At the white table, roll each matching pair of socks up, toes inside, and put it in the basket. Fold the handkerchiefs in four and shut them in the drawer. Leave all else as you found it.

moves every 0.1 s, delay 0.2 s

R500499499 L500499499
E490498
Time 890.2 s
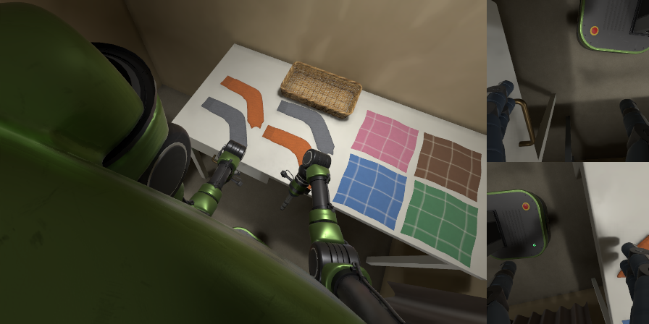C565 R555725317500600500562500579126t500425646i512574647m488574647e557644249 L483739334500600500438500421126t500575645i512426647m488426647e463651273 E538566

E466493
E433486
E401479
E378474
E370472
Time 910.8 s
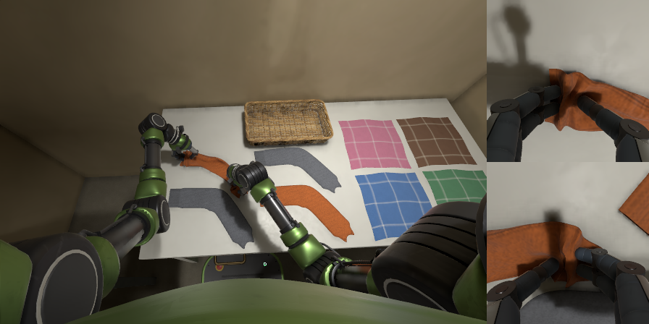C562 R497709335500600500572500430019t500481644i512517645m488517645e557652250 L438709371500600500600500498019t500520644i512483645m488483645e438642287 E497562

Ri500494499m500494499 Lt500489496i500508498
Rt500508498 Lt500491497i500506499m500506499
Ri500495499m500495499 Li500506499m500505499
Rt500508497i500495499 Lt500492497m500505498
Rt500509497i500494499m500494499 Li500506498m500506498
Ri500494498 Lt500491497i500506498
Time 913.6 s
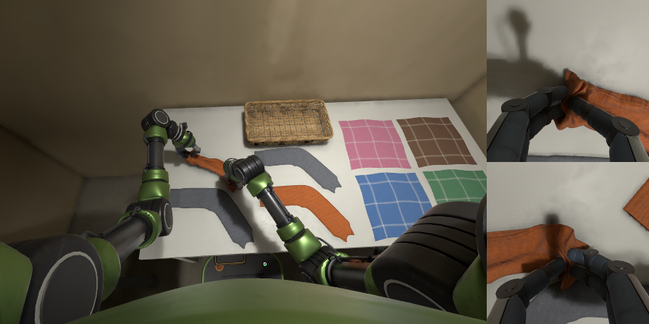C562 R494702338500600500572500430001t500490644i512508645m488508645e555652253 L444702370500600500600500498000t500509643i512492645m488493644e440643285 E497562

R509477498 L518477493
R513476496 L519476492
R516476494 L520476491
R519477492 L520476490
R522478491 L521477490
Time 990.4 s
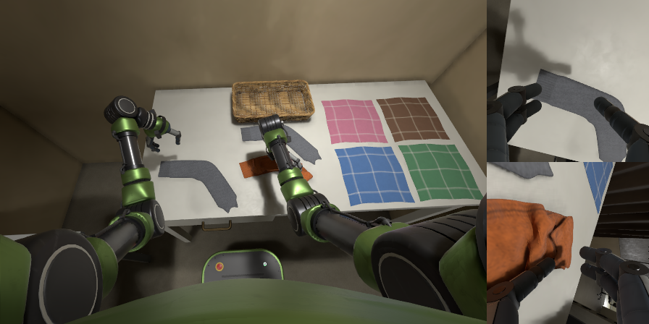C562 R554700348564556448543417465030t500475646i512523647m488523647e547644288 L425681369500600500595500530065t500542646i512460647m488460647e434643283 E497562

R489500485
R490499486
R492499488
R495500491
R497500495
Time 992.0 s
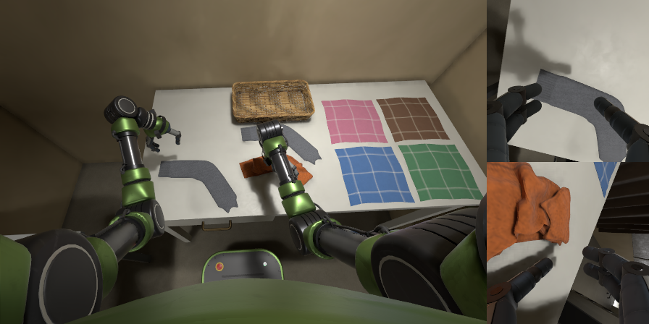C562 R548697341557567452551426456037t500472646i512527647m488527647e549648278 L425681369500600500595500530065t500542646i512460647m488460647e434643283 E497562

R513492501515505515500t500497500i500503500
R515495502515505515500t500497500i500503500m500503500
R516497502515504514500t500497500i500503500m500503500
R517497502515504514500t500497500i500503500m500503500
R516498502516504514500t500497500i500504500m500504500
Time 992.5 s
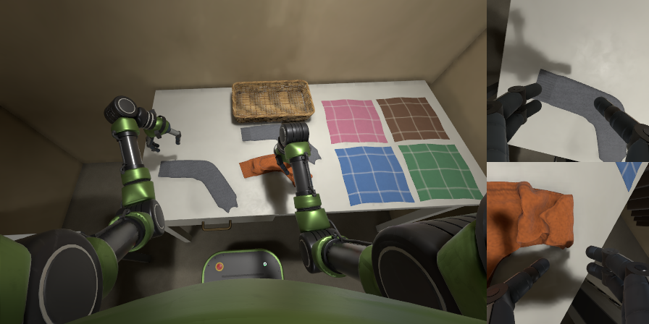C562 R553694342535587466561451438046t500468646i512531647m488531647e554651267 L425681370500600500595500530065t500542646i512460647m488460647e434643283 E497562

R516498502516504514500t500497500
R516498502516504514500t500496500i500504500m500504500
R516498502515504514500i500503500
R514498501513504512500t500497500i500503500m500503500
R511498501510503510500
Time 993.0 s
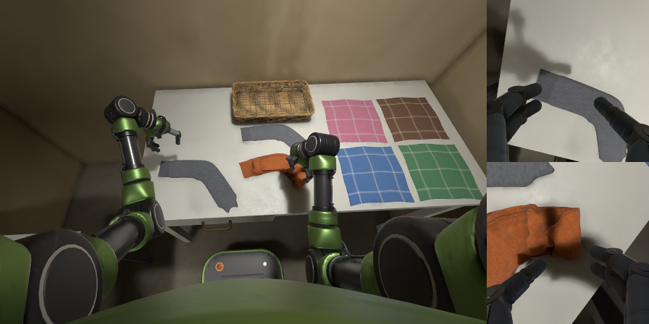C562 R559693344512598488565483426055t500463646i512535647m488536647e557652254 L425681370500600500595500530065t500542646i512460647m488460647e434643283 E497562

R507499500507502506500
R504499500504501503500
hold
hold
hold
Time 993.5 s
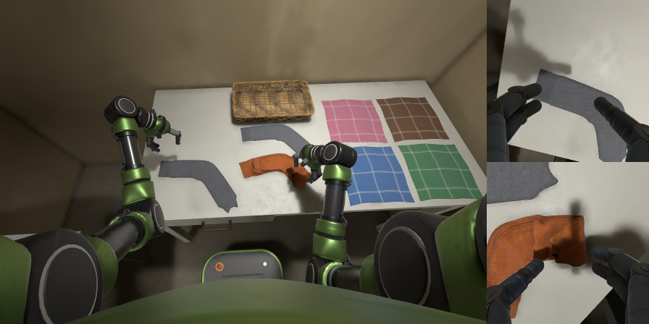C562 R563693345500600500563500422059t500461646i512537647m488538647e556652248 L425681370500600500595500530065t500542646i512460647m488460647e434643284 E497562

R500501499500500501500
R501502498501500501500t500501500i500499500m500499500
R502504497503500503500t500504499i500496499m500497499
R502507495506500505500t500503500i500496500m500497500
R504511494509499507500i500498500m500498500
R504514492511499508500t500506500i500496500m500495500
R505515492512499509500t500501500i500499500m500499500
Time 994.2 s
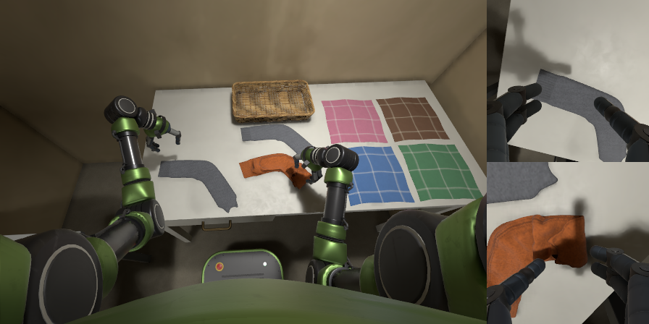C562 R563694345497600503563504422054t500464645i512535647m488536646e556652246 L425681370500600500595500530065t500542646i512460647m488460647e434643283 E497562

R505516492511500509500t500504500i500496500m500497500
R504516493510500508500t500503500i500497500m500497500
R503516494508499507500t500502500i500498500m500498500
R502515496506499504500t500506499i500496499m500495499
R501514497503500502500t500501500i500499500m500499500
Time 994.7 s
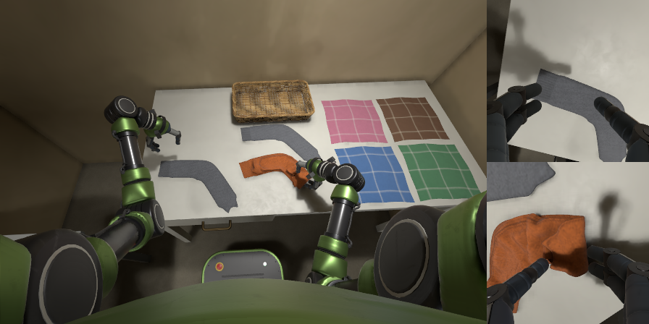C562 R565701342484597520562525425046t500468645i512531647m488532647e551651238 L425681370500600500595500530065t500542646i512460647m488460647e434643284 E497562

R501511498t500504499i500496499m500497499
R501509499t500499500i500499500m500499500
hold
R500503500m500500501
Rt500499501i500501501
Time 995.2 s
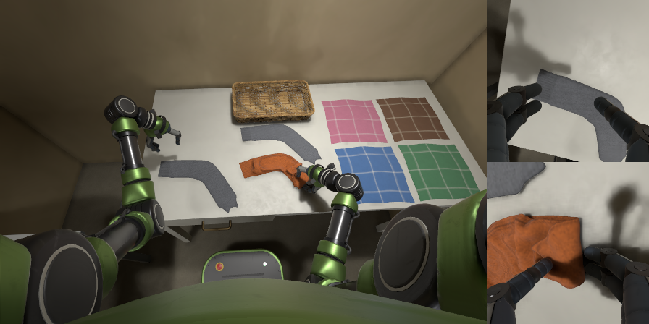C562 R565707341480595524561532427039t500472645i512528646m488529646e550651237 L425681370500600500595500530065t500542646i512460647m488460647e434643284 E497562

Ri500502501
hold
Ri500503501m500502502
hold
Rt500501500i500502501m500501501
R500503499502500501500t500505499i500498500m500498500
R500503499503500502500t500508498i500495499m500495499
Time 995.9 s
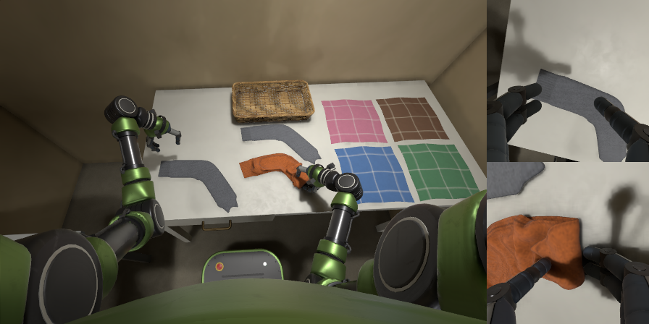C562 R565707342480595524561531427040t500470646i512527646m488528646e551651238 L425681370500600500595500530065t500542646i512460647m488460647e434643284 E497562

R499503500503500503500t500511497i500492499m500493499
R499502500503500503500t500507498i500495499
R499501500504500503500t500508498i500494499m500494499
R500500499504500504500t500506499i500494499m500495499
R500500499505500504500t500505499m500495499
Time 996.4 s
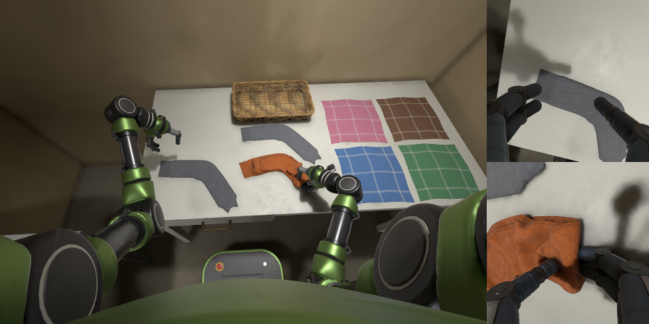C562 R565708342477593527560535428023t500481643i512520645m488521645e550651237 L425681370500600500595500530065t500542646i512460647m488460647e434643284 E497562

R500500499505500504500t500504500i500495500m500496500
R500500499505500504500t500504500i500496500m500496500
R500500499505500504500i500496500m500496500
R500500499506499505500t500504499i500496499m500496499
R500501499506499505500t500504499i500496499m500496499
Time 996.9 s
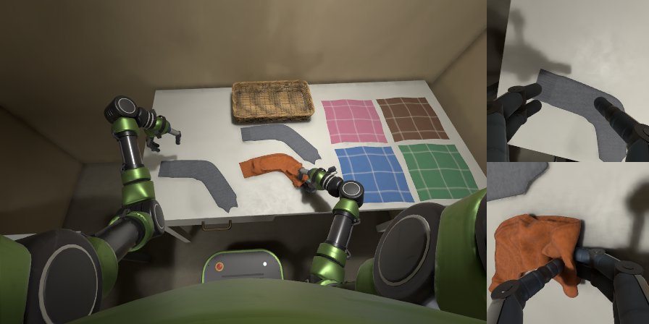C562 R565708342472590534557544431009t500488643i512514645m488514644e549651236 L425681370500600500595500530065t500542646i512460647m488460647e434643284 E497562

R500501499507500506500t500504499
R500500499507500506500i500497500m500497500
R500500499506500505500i500497500m500497500
Rt500504499i500496500
Ri500496499
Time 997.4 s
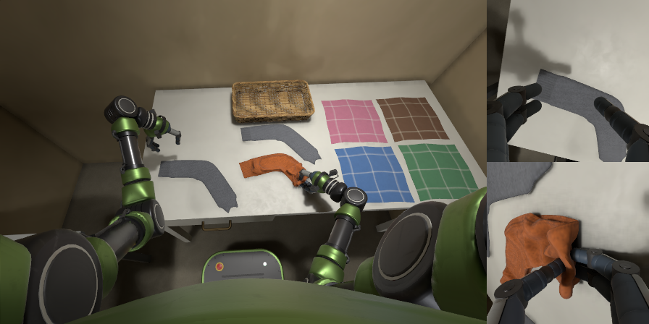C562 R564708342464583543553556436004t500490642i512511644m488511644e548651237 L425681370500600500595500530065t500542646i512460647m488460647e434643284 E497562

Rm500497499
Rt500505499i500496499m500496499
hold
hold
Rt500505498i500495498m500495499
Rt500506498i500494498
hold
hold
Rm500495498
Ri500494498
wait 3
Rt500507497m500494498
hold
hold
R501500499499500499500
R501500498497500498500
R502499498496500497500t500506498m500495499
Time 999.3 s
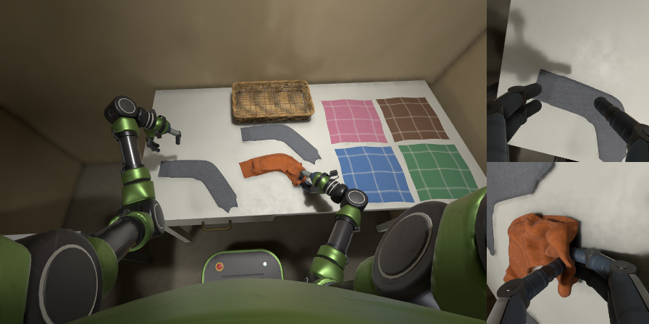C562 R564708342463582544553558437002t500490644i512510645m488510645e547651237 L425681370500600500595500530065t500542646i512460647m488460647e434643284 E497562

R502499497495500496500t500502500i500498500m500499500
R502499497495500495500t500495502i500504501m500504501
R502499497495500495500t500493502i500506501m500506501
R502499497495500495500t500489501i500509501m500509501
R502499497494500495500t500490500i500509500
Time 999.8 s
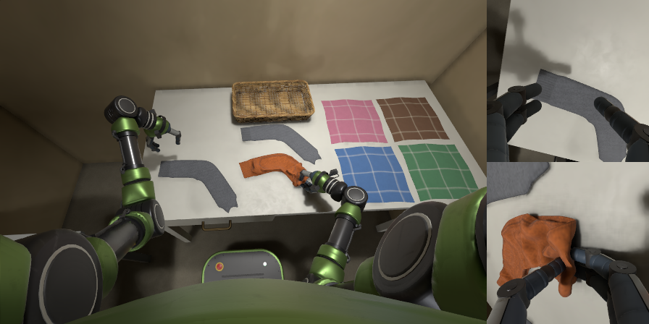C562 R565708341467586539555551434004t500489645i512511646m488511646e548651237 L425681370500600500595500530065t500542646i512460647m488460647e434643284 E497562

R502499496493500494500i500511501m500510501
R503499496491500493500t500497500i500510501m500510501
R503498495490500492500t500497500i500512501m500512500
R504497495489500491500i500511501m500511500
R504497495488500490500t500495500i500512500m500512500
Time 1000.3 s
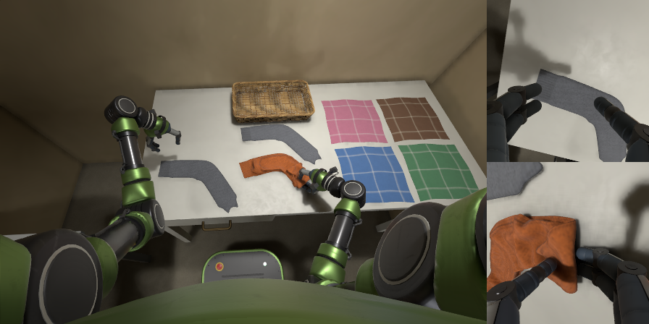C562 R566707340475592530559539429025t500477645i512520646m488519646e549651236 L425681370500600500595500530065t500542646i512460647m488460647e434643284 E497562

R504497496488500490500i500509500m500506500
R504496495489501490500t500496500i500503500m500501500
R504496494490500491500i500497500m500497500
R505497493490500492500i500495500
R506497492491500493500
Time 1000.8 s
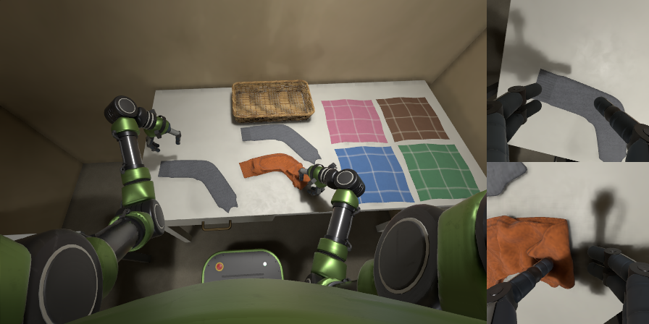C562 R568707338490599513563516424043t500472646i512533646m488531646e551651238 L425681370500600500595500530065t500542646i512460647m488460647e434643284 E497562

R507497492493500494500
R507497491494500495500
R507498491494500495500
R507498491493500495500
R507499492493500495500
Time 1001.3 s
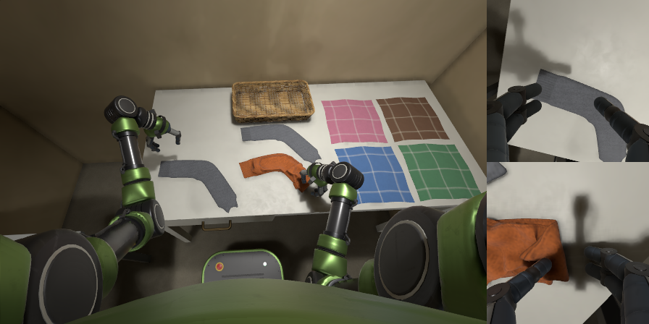C562 R571705334500600500564500423040t500471646i512528646m488528646e553652239 L425681370500600500595500530065t500542646i512460647m488460647e434643284 E497562

R506499493494500495500
R504499494496500496500
R503499495
R501499497499500499500
hold
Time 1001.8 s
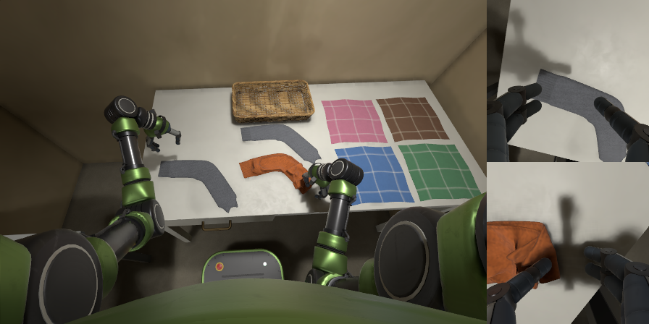C562 R574705331508599490564488424040t500471646i512528646m488528646e553652240 L425681370500600500595500530065t500542646i512460647m488460647e434643284 E497562

hold
hold
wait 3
R501498499t500498500i500502500m500502500
R501496499
R500493499t500496500i500504500m500504500
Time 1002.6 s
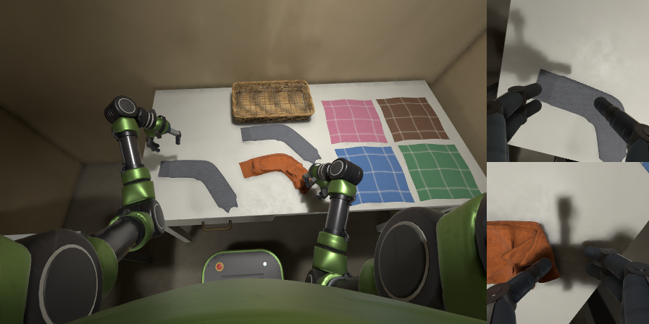C562 R574705330509599490563486424040t500471646i512528646m488528646e553652241 L425681370500600500595500530065t500542646i512460647m488460647e434643284 E497562

R499490500501500501500
R498489502502499502500t500496500i500504500m500504500
R496491505505499504500t500496500i500504500m500504500
R494494509507498506500t500496500i500504500m500504500
R491498512510498509500t500496500i500504500m500504500
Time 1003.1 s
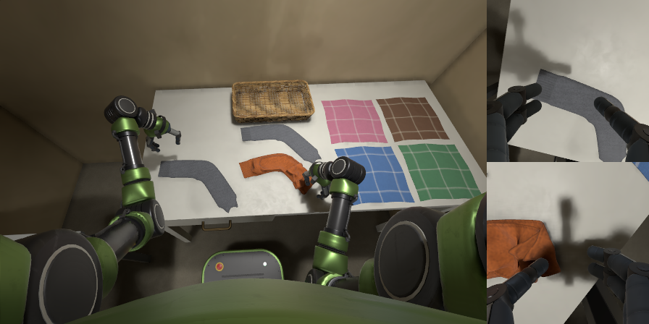C562 R574701331507599491564488424049t500466645i512533646m488533646e553652241 L425681370500600500595500530065t500542646i512460647m488460647e434643284 E497562

R491501513511497510500t500497500i500504500m500504500
R492504512511498509500
R493507509509498507500
R496510505505499505500t500499500
R497511502503499503500
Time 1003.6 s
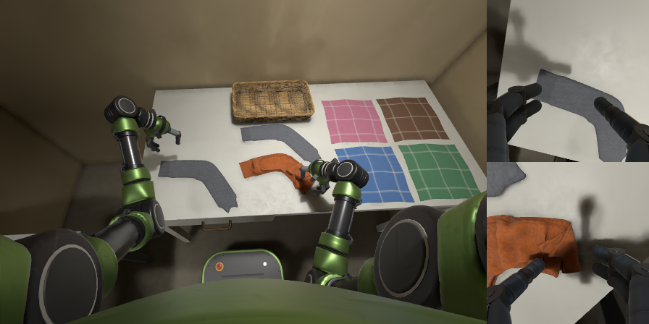C562 R570701337495600506567508426058t500462645i512538646m488538646e553652240 L425681370500600500595500530065t500542646i512460647m488460647e434643284 E497562

R499512501
R500512500
R500510499
R501508499
R500505499
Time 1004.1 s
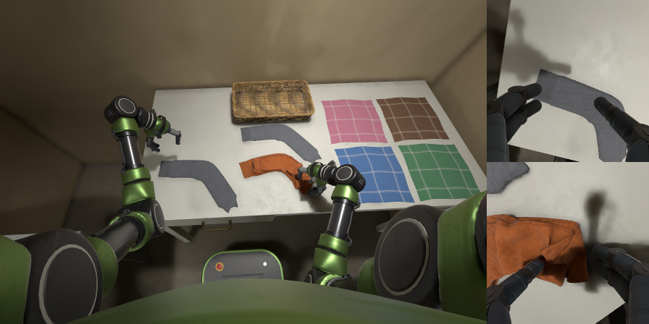C562 R569707338491599510567513427059t500461645i512538646m488538646e552652240 L425681370500600500595500530065t500542646i512460647m488460647e434643284 E497562

hold
Rm500500501
hold
R500503499i500501501
hold
hold
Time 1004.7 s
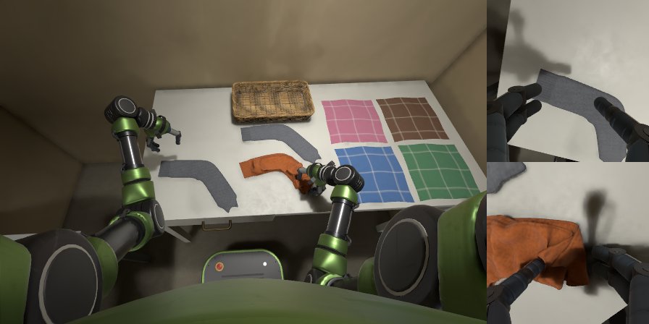C562 R569708338492599509567512427059t500461645i512537646m488538646e553652240 L425681370500600500595500530065t500542646i512460647m488460647e434643284 E497562

Rt500501500i500500501
R499503500501500502500t500505499i500497500m500497500
R499503500502500502500t500509499i500493500m500493500
R499503501t500509499
R498503501t500511498i500489499m500489499
Rt500508499i500491499
R498502500502500502500t500509498i500490499m500490499
R498501500t500497502i500500501m500500501
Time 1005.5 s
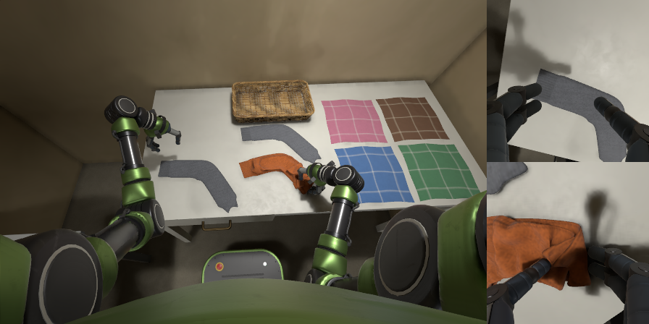C562 R569708339491599510567514427043t500471644i512532646m488532646e552652241 L425681370500600500595500530065t500542646i512460647m488460647e434643284 E497562

R498501500502500502500t500500501i500500501m500500501
Rt500503500i500498500m500498500
R499501500501500501500t500498501i500501501m500501501
R499501501501500501500t500499501i500499501m500499501
R499501501502500502500t500500501
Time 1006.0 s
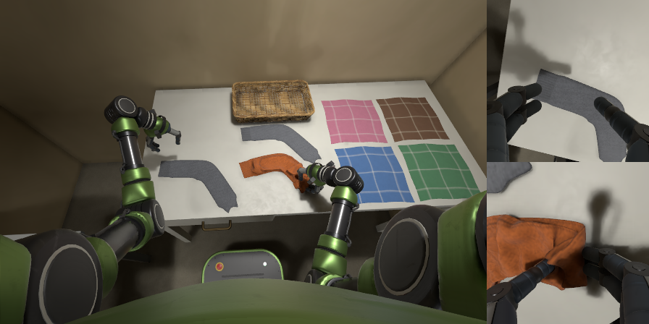C562 R568708339489599512567517428032t500476644i512525646m488526645e552652240 L425681370500600500595500530065t500542646i512460647m488460647e434643284 E497562

R499502501t500506499i500496500m500496500
R498502501502500502500t500511497i500493499m500493499
R498502501502500502500i500493499
R499501500502500502500t500509497i500492498m500493498
R499500500502500502500t500504499i500495499m500495499
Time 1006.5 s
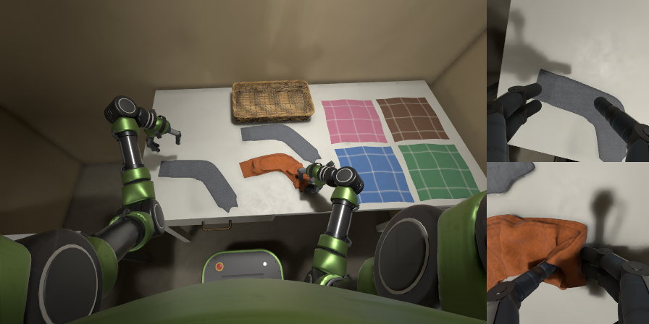C562 R567708340487598514567519428025t500480644i512522646m488522646e552652240 L425681370500600500595500530065t500542646i512460647m488460647e434643284 E497562

R499500500502500502500t500505499i500495499m500494499
R499500500502500502500t500505499i500495499m500495499
Rt500493503i500503502m500503502
Rt500491504m500505503
Rt500489504i500506503
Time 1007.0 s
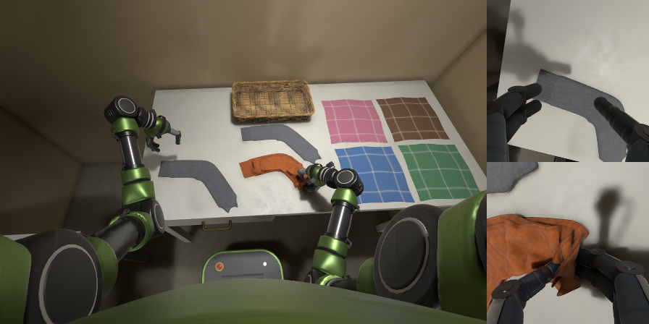C562 R567709340484597517566523428007t500489642i512514644m488514644e552652240 L425681370500600500595500530065t500542646i512460647m488460647e434643284 E497562

Rt500496502
Rm500504502
Rt500501500i500504502
Ri500505502m500504502
hold
Rm500505502
Rt500504500i500500501m500500501
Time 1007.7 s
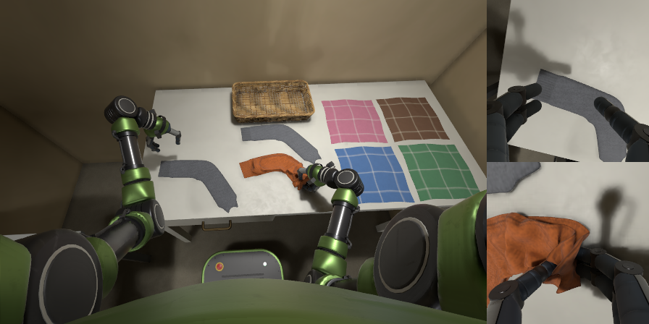C562 R567708341484597518566524429019t500480646i512517646m488516646e552652240 L425681370500600500595500530065t500542646i512460647m488460647e434643284 E497562

R500501499t500504499i500499500m500498500
Rt500507498i500496499m500495499
R499501500t500508497i500493498m500493498
Rt500508497
Ri500495499m500495499
Rt500504499i500496499m500496499
Rt500496502i500500501m500500501
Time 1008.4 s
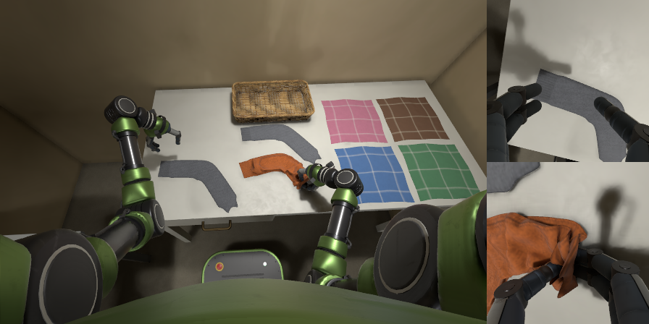C562 R566708340484597517566524429006t500488644i512512645m488511645e552652240 L425681370500600500595500530065t500542646i512460647m488460647e434643284 E497562

Ri500498501m500498501
R500500500m500497501
Ri500496501m500496501
Ri500496500m500495500
Ri500495500m500494500
Ri500494500m500494500
Rm500494499
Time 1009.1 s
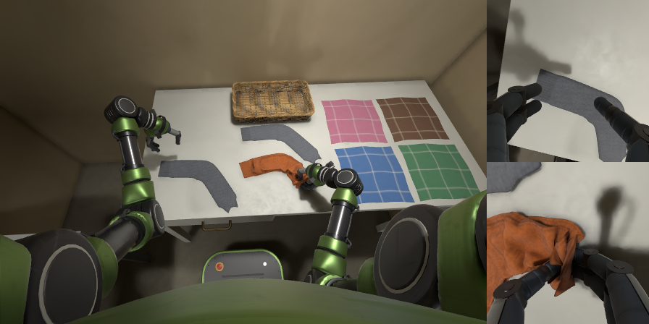C562 R566708341484597517566524429006t500485645i512509647m488508647e552652240 L425681370500600500595500530065t500542646i512460647m488460647e434643284 E497562

Ri500494500m500495499
Rt500504499i500497498m500496498
Rt500508497i500495497m500494497
Rt500511496i500493496m500491496
Rt500511496
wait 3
R500499499
R500498500499499498500
R499497501497499496500
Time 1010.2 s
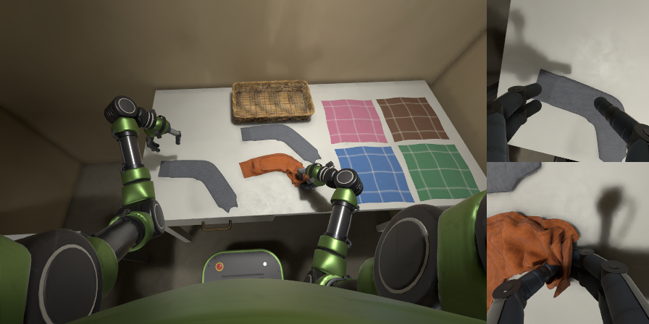C562 R566708341484597517566524429002t500484645i512505647m488503647e552652240 L425681370500600500595500530065t500542646i512460647m488460647e434643284 E497562

R499495502494499494500
R498494502492500493500
R497493503490499491500
R496492505489499490500
R496491506489498489500
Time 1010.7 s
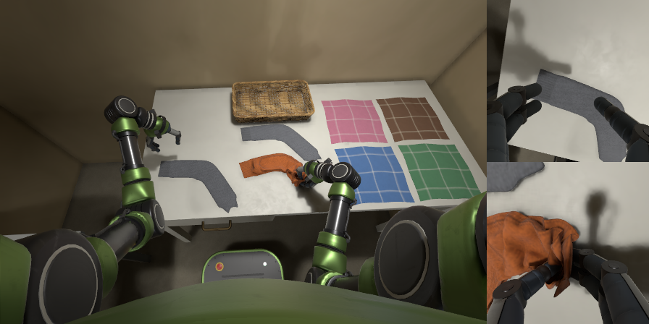C562 R566707341491599509568513428002t500484645i512505647m488503647e553652241 L425681370500600500595500530065t500542646i512460647m488460647e434643284 E497562

R495491506489498488500
R494490506489498488500
R494490507489498489500
R494491507489498490500
R495492506490498491500
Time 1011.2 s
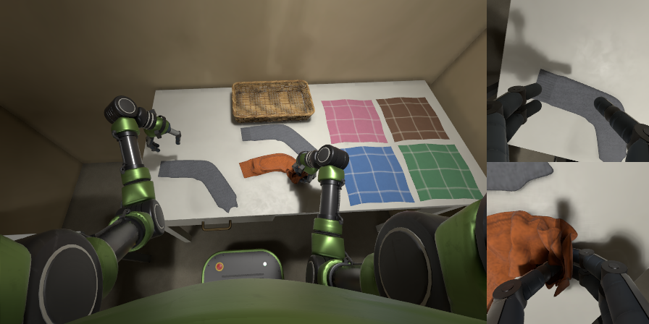C562 R564703344509599492570488430002t500485645i512505647m488503648e557652250 L425681370500600500595500530065t500542646i512460647m488460647e434643283 E497562

R496494505492498492500
R497495503495498494500
R498497501497499497500
hold
R500499499499500500500
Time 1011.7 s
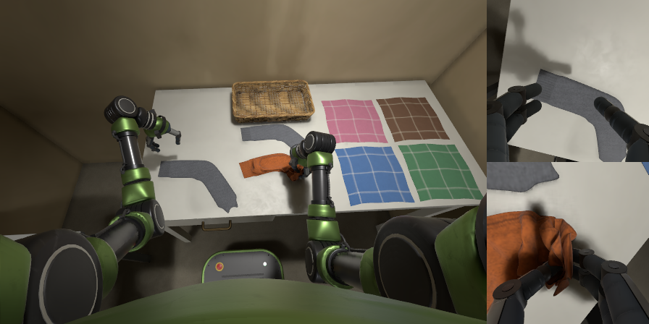C562 R562700346522596480570470435002t500485645i512505647m488503648e557652259 L425681369500600500595500530065t500542646i512460647m488460647e434643283 E497562

hold
hold
R500500500500500499500
hold
R499499501499500498500
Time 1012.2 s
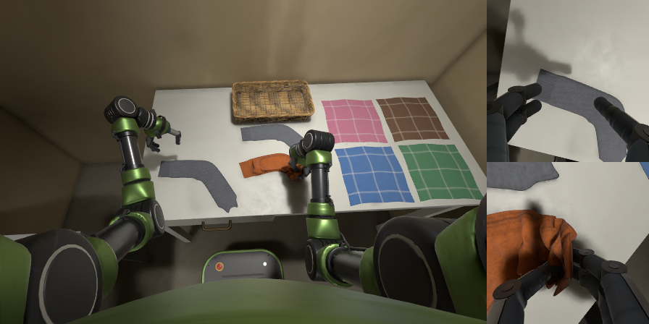C562 R562700346522595479570469435002t500485645i512505647m488503648e557652261 L425681370500600500595500530065t500542646i512460647m488460647e434643283 E497562

R497498503497500497500
R496498505495500495500
R494498507493500493500
R493498509492500492500
R492498510491500491500
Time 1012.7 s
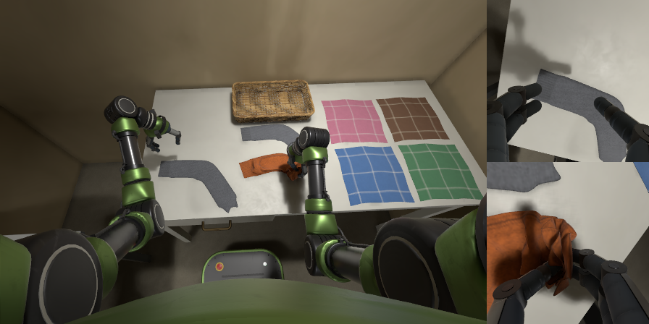C562 R561700348527593475568463436002t500485645i512505647m488503648e557651264 L425681370500600500595500530065t500542646i512460647m488460647e434643283 E497562

R492499510491500490500
R492500510492500490500
R492502510492500491500
R492503510493500493500
R493504509494500494500
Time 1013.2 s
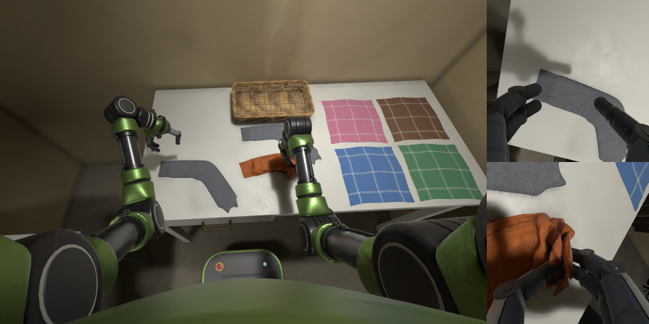C562 R558700352540584463561445443002t500485645i512505647m488504648e555649275 L425681369500600500595500530065t500542646i512460647m488460647e434643283 E497562

R493503508495500494500
R495502506496500495500
R496501504497500496500
R498501502
hold
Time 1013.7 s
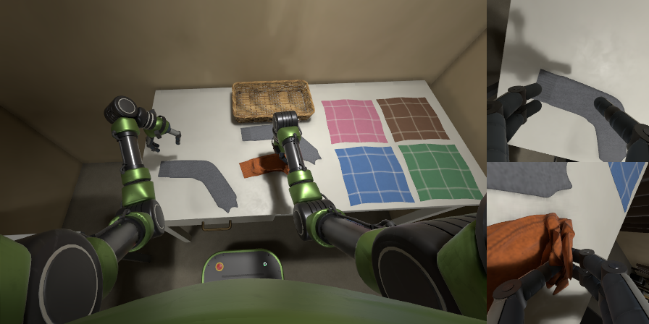C562 R555701356548575455555434448002t500485645i512505647m488504648e552645285 L425681369500600500595500530065t500542646i512460647m488460647e434643283 E497562

R500500500500500500500
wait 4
Rt500506498i500494497m500493496
R500501501499500499500t500508497i500493497m500492496
R499502502
R498502503499500499500t500507498i500496497m500495497
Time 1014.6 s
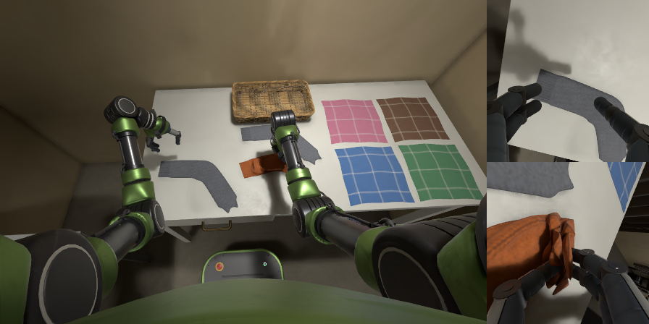C562 R555701356549574454554433449002t500485645i512505647m488504648e551645287 L425681369500600500595500530065t500542646i512460647m488460647e434643283 E497562

R498502502499500499500t500503500i500503499m500503499
R498501502t500500501i500508499m500509499
R498500502500500500500m500509499
R499499501501500501500t500495500i500510499m500511499
R499498500502500502500t500497500i500505500m500506500
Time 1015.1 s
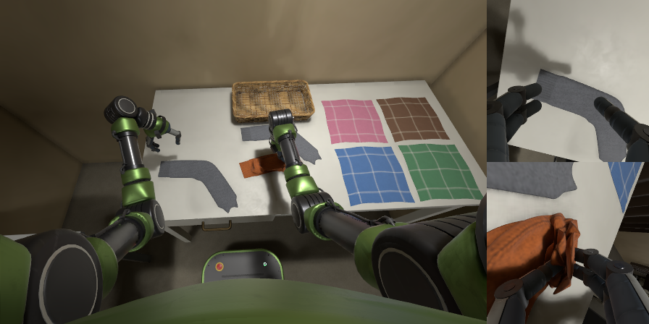C562 R554702358550573453553431450006t500486645i512510647m488509647e550643290 L425681369500600500595500530065t500542646i512460647m488460647e434643283 E497562

R499497500503500503500t500494500i500506500m500506500
R498497502503500504500m500504500
R496497504505500505500t500494500i500505500m500505500
R495496505507500507500t500496500
R495495505508500509500t500495500i500505500m500505500
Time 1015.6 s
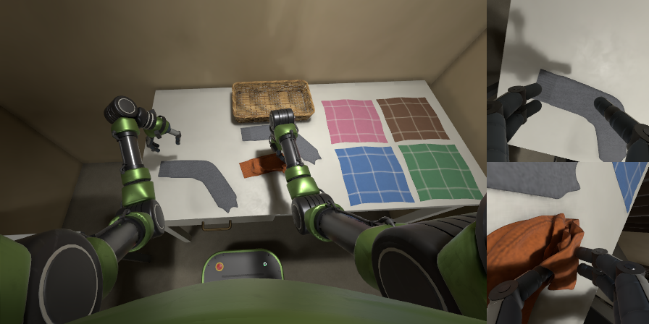C562 R553702359547576456556435448021t500480646i512519646m488519646e550644289 L425681369500600500595500530065t500542646i512460647m488460647e434643283 E497562

R497494504509500509500i500504500m500504500
R499492501509500509500t500495500i500506500m500506500
R501491499509500509500m500504500
R503489497508500509500t500495500i500506500m500506500
R505488496509500509500m500504500
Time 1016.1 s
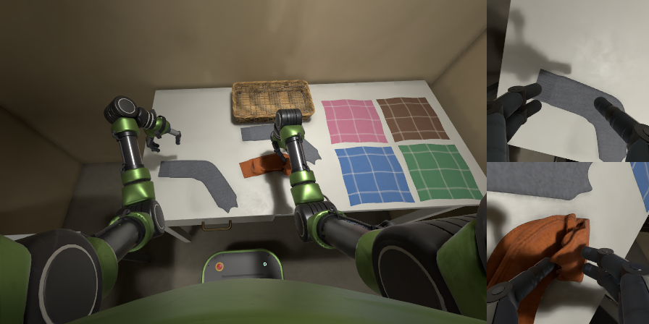C562 R551700361536587466563450440035t500473646i512525646m488526647e552646284 L425681369500600500595500530065t500542646i512460647m488460647e434643283 E497562

R505488495509500510500t500495500i500505500m500505500
R506489493509501510500
R508489491510501511500t500495500i500505500m500505500
R509490489511501512500
R510491487512501513500t500495500i500504500m500505500
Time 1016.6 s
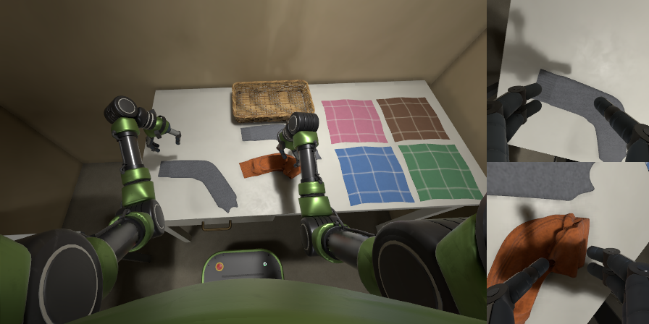C562 R552695360522595479569469435047t500467646i512532646m488532647e555649275 L425681369500600500595500530065t500542646i512460647m488460647e434643283 E497562

R510492486512502512500i500504500
R509493487511502511500t500497500m500503500
R507494489509502508500
R505496493505501506500
R503498496503500503500
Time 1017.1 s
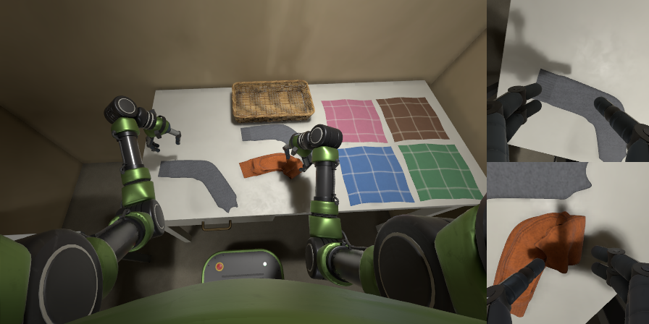C562 R556691355504600496571495430058t500462646i512537646m488537647e558652261 L425681370500600500595500530065t500542646i512460647m488460647e434643283 E497562

hold
hold
hold
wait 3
R500500500502501502500t500501500i500499500m500499500
R500501500504502504500
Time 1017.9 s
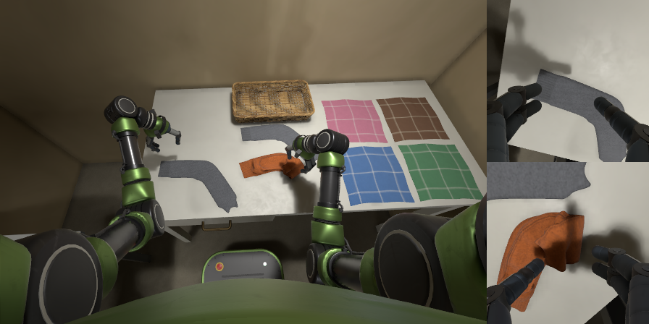C562 R557691354500600500571500429059t500461646i512537646m488537647e558652257 L425681370500600500595500530065t500542646i512460647m488460647e434643283 E497562

R500502501507502507500i500500501m500499500
R500503502510502509500t500504499i500497500m500497500
R500503502513503511500t500503500m500497500
R499505502513504512500t500503500
R499505503513504512500i500498500m500498500
